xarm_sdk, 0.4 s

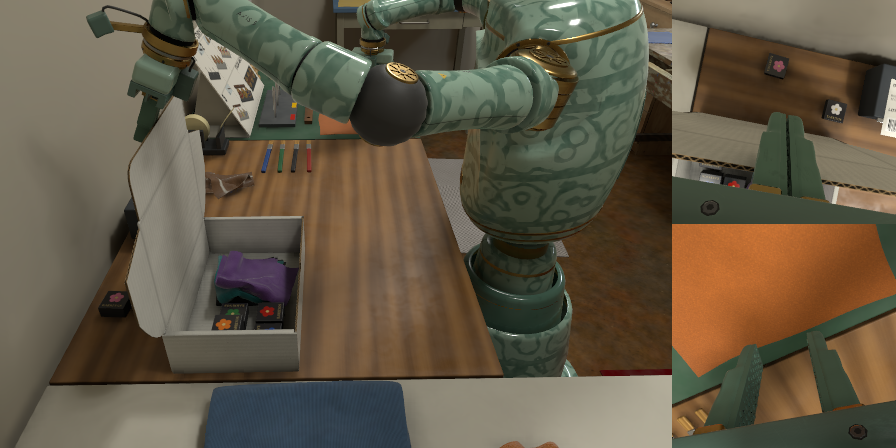R 418 -368 113, 0 -1 -100, -100 1 0, 35. L 633 436 334, 42 10 -90, 21 -98 0, 0. Base. Camera 224 1051 648, 17 -81 -57, -98 -20 0
right.set_servo_cartesian([418.0, -368.0, 112.9, -179.9, -0.5, -90.8])
right.set_gripper_position(269)
left.set_servo_cartesian([633.2, 436.1, 334.3, -179.7, -25.5, 12.1])
left.set_gripper_position(2)
base.move(0.0, 0.0, 0.0)

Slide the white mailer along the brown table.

right.set_servo_cartesian([417.8, -368.0, 113.0, -179.9, -0.5, -90.8])
left.set_servo_cartesian([597.2, 429.0, 333.1, -179.7, -24.0, 12.1])
left.set_gripper_position(39)
base.move(0.0, -0.1, 0.0)
